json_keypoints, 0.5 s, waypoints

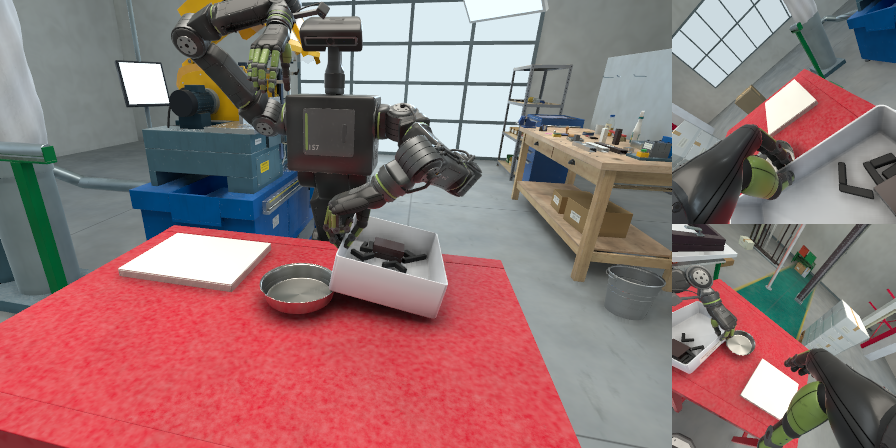R 357 -58 390, 0 0 -100, 100 0 0, 96, tips 15 -12 123, 21 106 124, 4 106 125, -13 107 122, -28 104 102. L 557 146 100, 0 -15 -99, -2 99 -15, 0, tips 15 -39 124, 24 -52 126, 7 -52 125, -10 -40 61, -21 -40 56. Camera 1216 278 399, -91 -20 -36, -22 97 1
{"right": {"points": [356.9, -57.8, 509.9, 298.7, -57.9, 390.0, 414.7, -58.0, 389.7], "thumb": [14.9, -12.0, 123.1], "index": [21.1, 105.6, 124.2], "middle": [3.9, 106.3, 125.3], "ring": [-12.6, 106.7, 121.6], "little": [-28.2, 104.3, 102.2]}, "left": {"points": [557.4, 164.6, 218.8, 557.2, 156.1, 98.7, 557.6, 136.4, 101.7], "thumb": [15.1, -38.8, 123.9], "index": [23.8, -51.6, 125.5], "middle": [6.5, -51.8, 124.8], "ring": [-10.0, -40.0, 61.5], "little": [-21.0, -40.0, 55.7]}}

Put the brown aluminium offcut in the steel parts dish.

{"right": {"points": [356.7, -57.7, 509.9, 298.6, -57.8, 390.0, 414.6, -57.9, 389.9]}, "left": {"points": [565.9, 180.8, 226.3, 566.4, 172.0, 106.3, 566.8, 152.2, 109.4], "thumb": [17.2, -57.9, 116.0], "index": [20.7, -41.2, 121.1], "middle": [5.5, -43.7, 120.8], "ring": [-9.9, -41.0, 57.2], "little": [-21.5, -41.1, 52.2]}}
